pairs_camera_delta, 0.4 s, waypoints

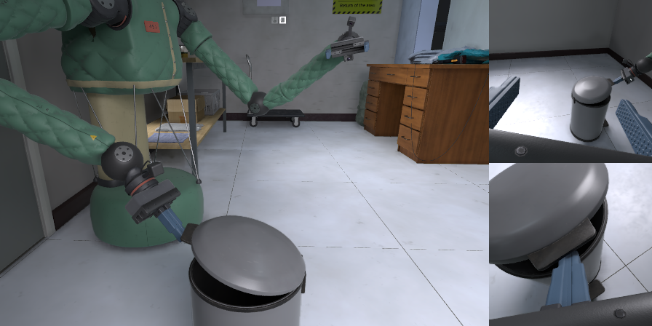R -136 155 677, 65 76 -9, -44 27 -85, 0. L 340 -370 1044, -31 45 -83, -92 6 38, 110. Camera 769, 0 -95 -30

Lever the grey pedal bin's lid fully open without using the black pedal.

R: position x=+44 y=-84 z=-30 rotation rx=-0.4 ry=+0.2 rz=-0.8 grip=+1 | L: position x=+0 y=+0 z=+0 rotation rx=-0.1 ry=+0.0 rz=+0.0
